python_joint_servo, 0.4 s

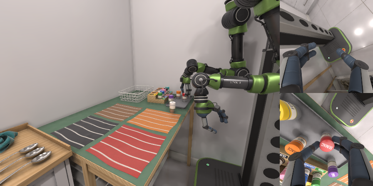R joints -28 -16 124 -39 -96 -111, 363 -149 850, 0 0 -100, -65 76 0, 31, tips 0 -24 145, 12 23 146, -12 24 147. L joints 7 -34 127 -15 -98 -150, 148 239 808, -60 -22 -77, 51 64 -58, 53, tips 0 35 146, 12 -34 146, -12 -34 146. Torso joints 632. Base. Camera 217 912 1127, 45 -86 -25, -89 -45 -4
right.servo_j([-0.487, -0.287, 2.173, -0.682, -1.675, -1.933])
right.gripper.move(0.031)
right.move_thumb(0.000, -0.024, 0.145)
right.move_index(0.012, 0.023, 0.146)
right.move_middle(-0.012, 0.024, 0.147)
left.servo_j([0.130, -0.592, 2.211, -0.262, -1.713, -2.609])
left.gripper.move(0.053)
left.move_thumb(0.000, 0.035, 0.146)
left.move_index(0.012, -0.034, 0.146)
left.move_middle(-0.012, -0.034, 0.146)
torso.move(0.632)
base.move(0.000, 0.000, 0.000)

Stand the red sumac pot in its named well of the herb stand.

right.servo_j([-0.489, -0.283, 2.197, -0.684, -1.699, -1.950])
right.gripper.move(0.016)
right.move_thumb(0.000, -0.016, 0.143)
right.move_index(0.012, 0.017, 0.145)
right.move_middle(-0.012, 0.016, 0.145)
left.move_index(0.012, -0.035, 0.146)
left.move_middle(-0.012, -0.035, 0.146)
